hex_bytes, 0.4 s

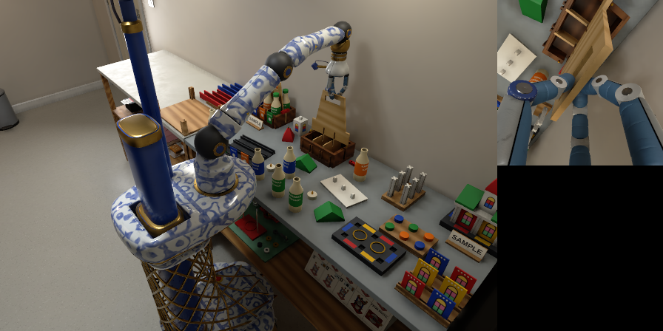R 328 662 1336, 0 100 -5, 74 4 67, 3, tips 0 -15 146, 5 4 143, -6 4 147. Base. Camera 947, -2 60 80, 100 4 0

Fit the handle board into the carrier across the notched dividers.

8247DB8447E0816873FFF800800800800800800800800800800800800
